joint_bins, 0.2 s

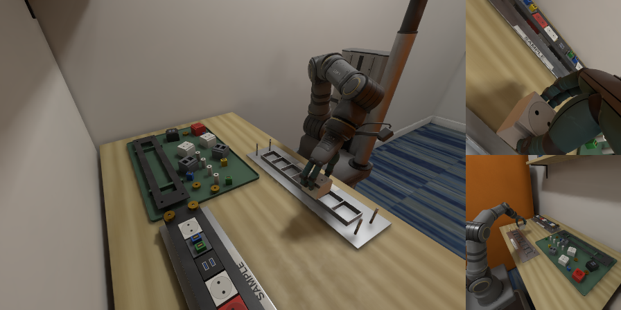R joints -3 14 54 86 -43 66 62, 422 305 108, 0 0 -100, 100 4 0, 46, tips 12 9 105, 17 68 105, 3 69 105. Torso joints 355. Base. Camera 790 554 453, -40 -73 -55, -87 50 -3

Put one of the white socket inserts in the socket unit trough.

100 139 128 119 113 147 152 100 128 128 128 128 128 128 128 128 128 128 128 128 128
